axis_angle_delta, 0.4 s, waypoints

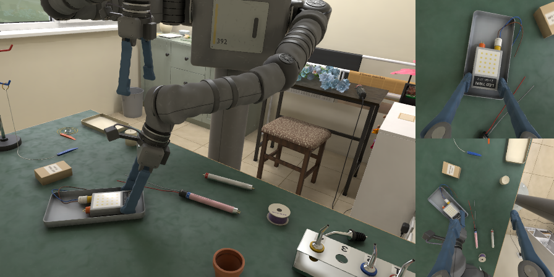R 442 -238 255, -4 -3 -100, -99 17 3, 124. L 617 -207 25, 12 -33 -94, -94 -34 0, 64. Camera 1206 18 491, -90 -7 -44, -12 99 7

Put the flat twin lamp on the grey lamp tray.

right position: 0.0 0.0 0.0; rotation: -0.01 -0.99 -0.16 0.4
left position: 0.0 0.1 -0.3; rotation: -0.19 0.15 -0.97 0.7; gripper: 7.9
